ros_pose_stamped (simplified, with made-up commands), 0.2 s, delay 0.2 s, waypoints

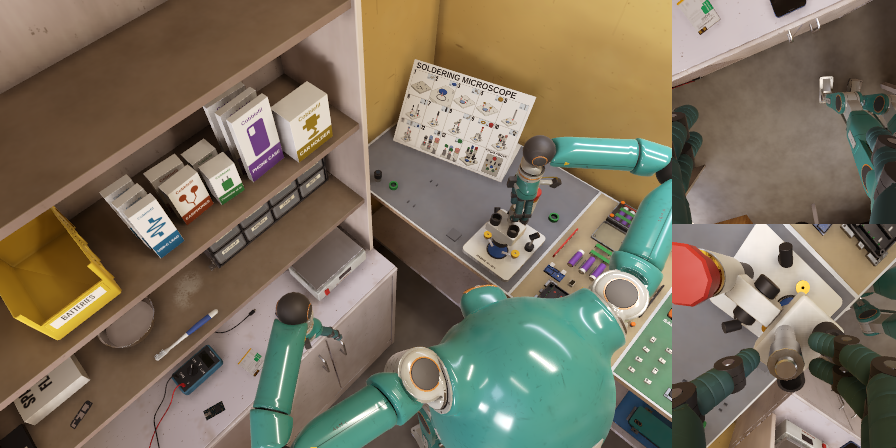R 382 -235 227, -1 1 -100, -93 37 1, 38, tips 0 -28 145, 12 27 147, -12 28 147. L 223 421 205, 0 0 -100, 0 -100 0, 126, tips 0 75 145, 12 -74 147, -12 -74 147. Base. Camera -198 390 1350, 54 -11 -84, -33 -94 -9
right_pose: {position: {x: 0.3816, y: -0.2348, z: 0.2272}, orientation: {x: -0.559, y: 0.829, z: 0.006, w: 0.001}}
right_gripper: {position: 0.0378}
right_thumb: {thumb_x: 0.0000, thumb_y: -0.0278, thumb_z: 0.1452}
right_index: {index_x: 0.0115, index_y: 0.0268, index_z: 0.1469}
right_middle: {middle_x: -0.0115, middle_y: 0.0275, middle_z: 0.1469}
left_pose: {position: {x: 0.2231, y: 0.4209, z: 0.2050}, orientation: {x: 1.000, y: 0.000, z: -0.001, w: 0.001}}
left_gripper: {position: 0.1261}
left_thumb: {thumb_x: 0.0000, thumb_y: 0.0751, thumb_z: 0.1455}
left_index: {index_x: 0.0115, index_y: -0.0740, index_z: 0.1466}
left_middle: {middle_x: -0.0115, middle_y: -0.0740, middle_z: 0.1465}
base: {forward: 0.0000, left: 0.0000, turn_left: 0.000}

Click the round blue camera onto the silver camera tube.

right_pose: {position: {x: 0.3824, y: -0.2355, z: 0.2436}, orientation: {x: -0.558, y: 0.830, z: 0.006, w: 0.001}}
right_gripper: {position: 0.0372}
right_thumb: {thumb_x: 0.0000, thumb_y: -0.0279, thumb_z: 0.1451}
right_index: {index_x: 0.0115, index_y: 0.0279, index_z: 0.1468}
right_middle: {middle_x: -0.0115, middle_y: 0.0273, middle_z: 0.1468}
left_pose: {position: {x: 0.2231, y: 0.4208, z: 0.2052}, orientation: {x: 1.000, y: 0.000, z: 0.000, w: 0.000}}
base: {forward: 0.0002, left: 0.0002, turn_left: 0.000}
